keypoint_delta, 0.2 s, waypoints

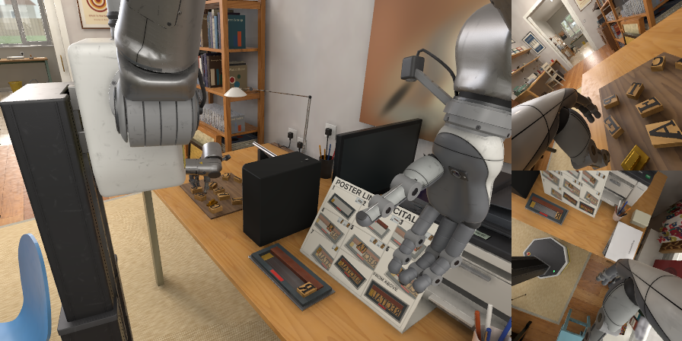R 146 223 308, -74 61 -28, 57 79 22, 104, tips 9 -10 133, 25 112 135, 7 113 135, -11 113 131. L -247 661 1330, -4 100 3, 70 5 -71, 59, tips 12 -13 134, 26 -88 135, 7 -88 135, -11 -44 71. Base. Camera 750, 0 40 92, 100 0 0

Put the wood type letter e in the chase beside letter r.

R500500500500500500500500501t500500500i500500500m500500500r500500500 L496514532509502506488499496t500501500i500500500m500500500r500500500 B500500500
